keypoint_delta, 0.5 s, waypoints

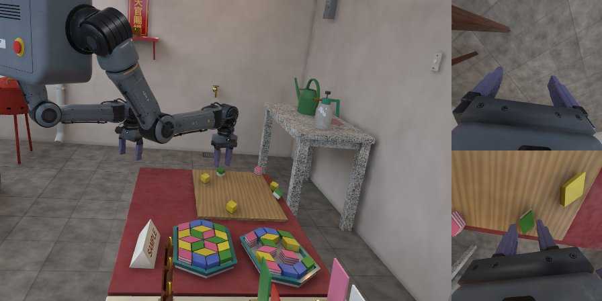R 39 517 1480, 0 100 0, -88 0 -48, 40. L -374 577 1644, 0 100 0, -83 0 56, 94. Base. Camera 1340, 3 30 95, 99 -11 0

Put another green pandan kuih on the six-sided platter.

R500519500500500500500500500 B500500500
